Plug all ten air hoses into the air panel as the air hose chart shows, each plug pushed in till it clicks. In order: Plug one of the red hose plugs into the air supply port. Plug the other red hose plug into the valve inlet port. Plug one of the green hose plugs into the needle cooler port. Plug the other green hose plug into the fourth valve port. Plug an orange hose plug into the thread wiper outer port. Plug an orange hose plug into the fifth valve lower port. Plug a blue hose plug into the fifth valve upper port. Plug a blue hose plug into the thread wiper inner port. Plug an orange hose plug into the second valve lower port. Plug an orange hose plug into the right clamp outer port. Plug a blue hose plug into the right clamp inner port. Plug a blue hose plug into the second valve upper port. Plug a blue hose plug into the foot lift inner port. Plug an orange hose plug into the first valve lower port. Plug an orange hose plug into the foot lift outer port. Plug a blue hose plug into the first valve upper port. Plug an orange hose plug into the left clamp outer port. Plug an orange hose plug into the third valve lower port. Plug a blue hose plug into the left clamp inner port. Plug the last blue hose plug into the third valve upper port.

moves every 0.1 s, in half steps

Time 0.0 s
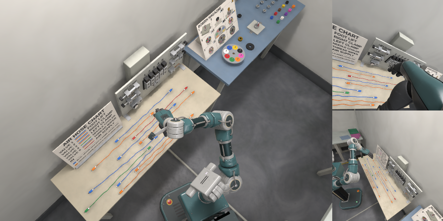C567 R502802361499600500458500591096t515488623i521606624m504606625r487607622l472604602e579797364

R499500496
R499496496
R499490496e500490500
R500478497e501478501
R500466497e500468503
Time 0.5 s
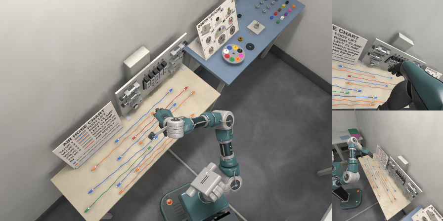C567 R502800361499600499458500591096t515488623i521606624m504606625r487607622l472604602e579794364

R497458497e499460501
R497450497e499454499
R497444497e497450497
R499444496e497452497
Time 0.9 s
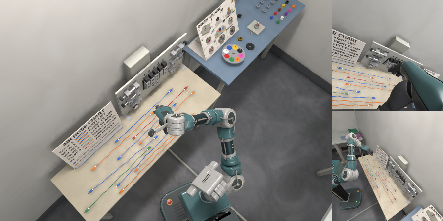C567 R502790361499600499458500591096t515488623i521606624m504606625r487607622l472604602e579785364

R499450496e499454499
R499458496e501458501
R500458497e501458501
R500456497e499458501
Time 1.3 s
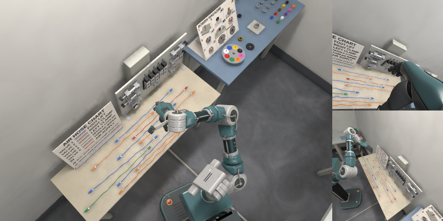C567 R502781361499600499458500591096t515488623i521606624m504606625r487607622l472604602e579776364

R499456496e499458501
R499456496e499458501
R499460496e501458501
R499458496e500458500
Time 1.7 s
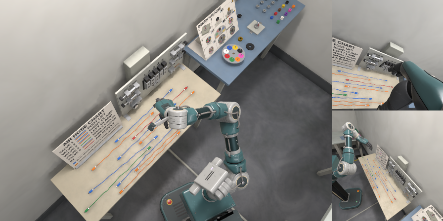C567 R502772361499600499458500591096t515488623i521606624m504606625r487607622l472604602e579767364

R499458496e499460501
R497456497e499458501
R497454497e500456500
R499456496e500456500
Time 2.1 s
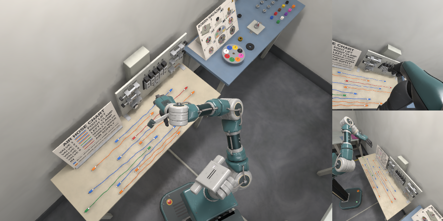C567 R502763362499600499458500591096t515488623i521606624m504606625r487607622l472604602e579758364

R499456496e500458500
R499458496e500460503
R499456496e500458503
R499458496e500458503
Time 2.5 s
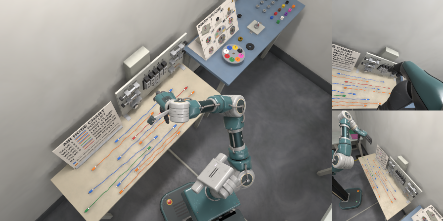C567 R502754361499600499458500591096t515488623i521606624m504606625r487607622l472604602e579749364

R499462496e501460504
R500472497e503468506
R499484499e501482504
hold
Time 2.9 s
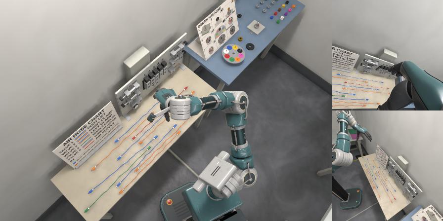C567 R502748361499600500458500591096t515488623i521606624m504606625r487607622l472604602e579742365

hold
hold
hold
hold
Ri498500500m500487500r500495501
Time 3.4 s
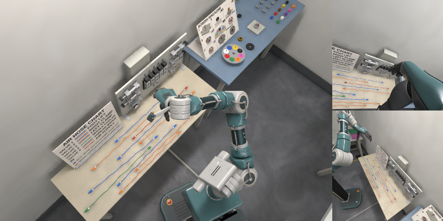C567 R502748362499600499458500591096t515488623i521606624m504606625r487607622l472604602e579742365

R499498496i496500500m500461491r500472499l501485506
Ri495500500m501443468r501440477l505454502
Rm502452453r502441452l507436478
Ri498500500m502476459r504464447l506451454
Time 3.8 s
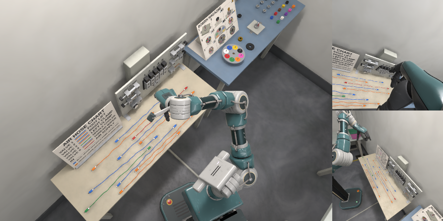C567 R502748361499600499458500591074t515488623i516605624m505550597r488549601l474559604e579742365

Rm501494478r502491466l504479458
Rl501499476
Rr500501497l501501495
Rr500500499l501500498
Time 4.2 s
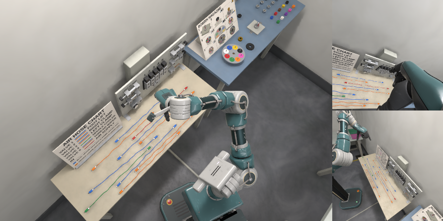C567 R502748362499600499458500591072t515488623i516605624m506544575r490540567l479538562e579742364

R497500497r500500499l501500498
R497504500500498500500l500500498
R497508503499496501500
R495510507497494503500l500501499e501522516
R495512513498492504500e498530521
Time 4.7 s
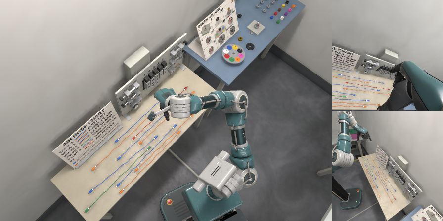C567 R502749363498600498456501590072t515488623i516605624m506544575r490540566l479538560e579744366

R494516514498490504500e499536523
R494520517497490506500e501540524
R494524522495490507500e503548527
R493528525497488508500e503554530
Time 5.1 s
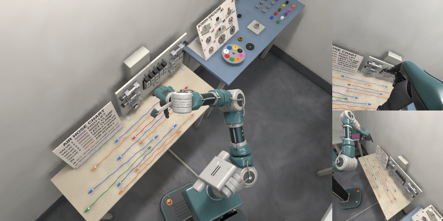C567 R500753367494600496450501587072t515488623i516605624m506544575r490540566l479539559e579752371

R495530530498488510500e503562530
R496532534497488511500e506568530
R500536538495488513500e507574529
R503540541497490514500e512582527
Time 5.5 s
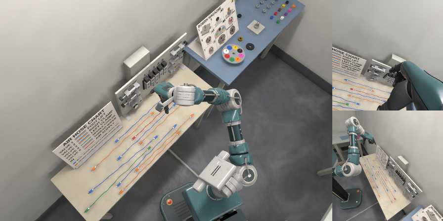C567 R500760374487599492443499582072t515488623i516605624m506544575r490540566l479539559e580766377

R505544547498490515500e515588525
R509546551499492514500e513594520
R515550554501494516500e521598516
R521556557502498517500e525602512
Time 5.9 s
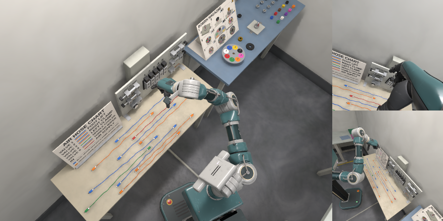C567 R501770385477597490438493579072t515488623i516605624m506544575r490540566l479539559e584784381

R529560563502500517500e532606505
R536566568504504516500e533610497
R544572568507506513500e534608490
R553576568508510512500e540608482
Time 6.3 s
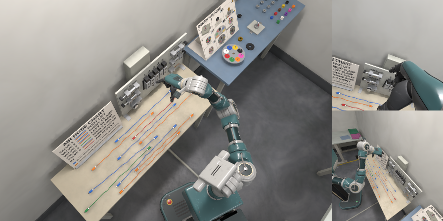C567 R508783400466594494441484579072t515488623i516605624m506544575r490540566l479539559e590806381

R564582569510512507500e543610473
R575584566510516505500e548604466
R584590564511518500500e551600458
R593594559513520499500e557596450
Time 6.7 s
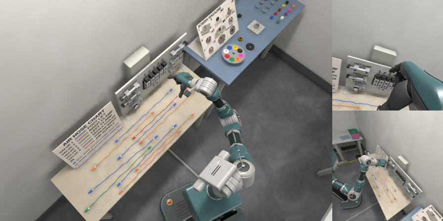C567 R523800415462592504451476584072t515488623i516605624m506544575r490540566l479539559e600827375

R599598550513520493500e557590444
R603602541512520489500e557584438
R604606532509520486500e556576431
R602608522508518485500e557568426
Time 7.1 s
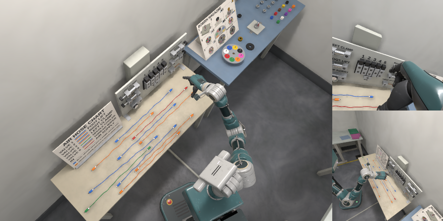C567 R545822425469594516461472588072t515488623i516605624m506544575r490540566l479539559e612845362

R600610511506514480500e557560423
R600608502504512477500e557552423
R601606494502512476500e554544420
R601602485502510476500e553538418
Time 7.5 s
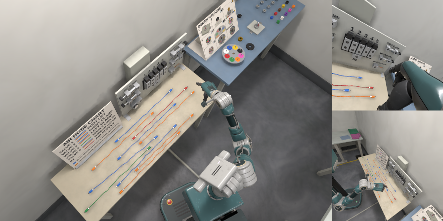C567 R567844427484596521465475590072t515488623i516605624m506544575r490540566l479539559e623856346

R600596478502508473500e553530418
R601586474501506472500e552520421
R599576471501506472500e550512424
R596568468501506472500e548506425
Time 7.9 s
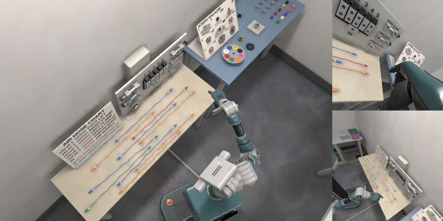C567 R589862422503597523465480592072t515488623i516605624m506544575r490540566l479539559e634861329

R593560465501504472500e546502430
R592552464500502470500e544496432
R586544464500500470500e541492438
R579534465501500472500e539488442
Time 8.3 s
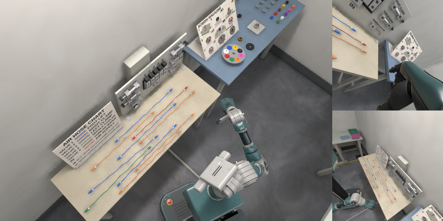C567 R609874416523594523463487592072t515488623i516605624m506544575r490540566l479539559e643861315

R573530465501500475500e535486446
R566522466499500476500e532484452
R561518468498498477500e528484457
R553514472499498479500
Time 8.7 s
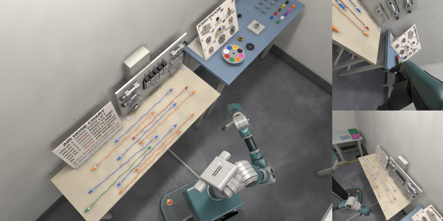C567 R624878409539589523461493592072t515488623i516605624m506544575r490540566l479539559e650858305

R546510473499498482500
R539506477499498484500
R532504481499498487500
R525502485499498490500
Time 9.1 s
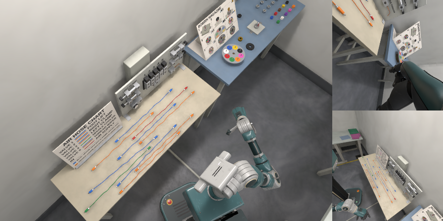C567 R633880405548584524459498591072t515488623i516605624m506544575r490540566l479539559e654855299

R517502489499498490500
R512500492
hold
hold
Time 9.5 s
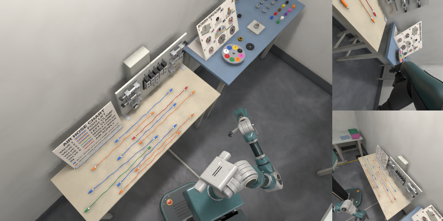C567 R636880403552582524458500591072t515488623i516605624m506544575r490540566l479539559e655854297

R499500499
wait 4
R497498497
hold
R497498497
hold
hold
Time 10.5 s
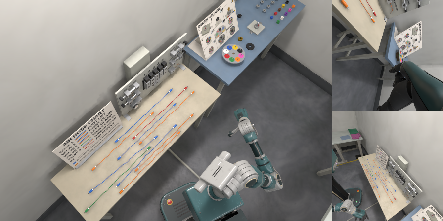C567 R636880403552582524458500591072t515488623i516605624m506544575r490540566l479539559e655854297

B503500503
B511500512
B523501526
B536502541
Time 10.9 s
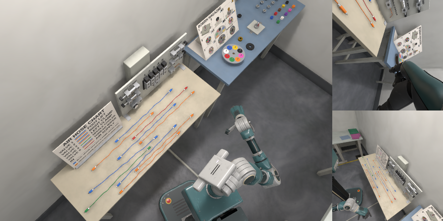C567 R628880410550582527454500589072t515488623i516605624m506544575r490540566l479539559e652854303

B546503552
B553503559
B556504563
B557504564
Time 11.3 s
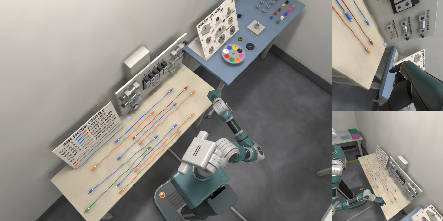C567 R591880439545582534439500580072t515488623i516605624m506544575r490540566l479539559e635854335

B554504561
B548503554
B539503544
B529502532
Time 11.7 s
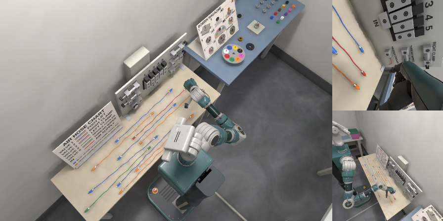C567 R555880457540582540429501570072t515488623i516605624m506544575r490540566l479539559e613854362

B516501519
hold
hold
hold
